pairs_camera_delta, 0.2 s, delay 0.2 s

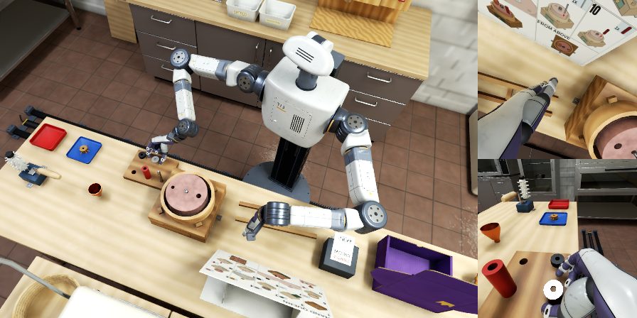R -376 -3 1451, -33 87 38, -88 -43 22, 32, tips 16 14 124, 15 79 125, 6 43 75, -10 40 66, -21 39 59. L 4 190 1172, -67 -33 66, -27 -73 -63, 29, tips 56 -104 74, 27 -144 97, 5 -153 102, -18 -145 97, -39 -123 85. Base. Camera 2134, 4 -52 -85

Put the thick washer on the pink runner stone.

R: position x=+0 y=+1 z=+2 rotation rx=+0.1 ry=+0.1 rz=-0.1 grip=-9 thumb thumb_x=-1 thumb_y=+5 thumb_z=+0 index index_x=+0 index_y=-8 index_z=+0 middle middle_x=+0 middle_y=+0 middle_z=+0 ring ring_x=+0 ring_y=+0 ring_z=+0 little little_x=+0 little_y=+0 little_z=+0 | L: position x=+0 y=+0 z=+0 grip=-1 thumb thumb_x=+1 thumb_y=+1 thumb_z=+1 index index_x=+0 index_y=+0 index_z=+0 ring ring_x=+0 ring_y=+0 ring_z=+1 little little_x=+0 little_y=+0 little_z=+0 | base forward=+0 left=+0 turn_left=+0.0
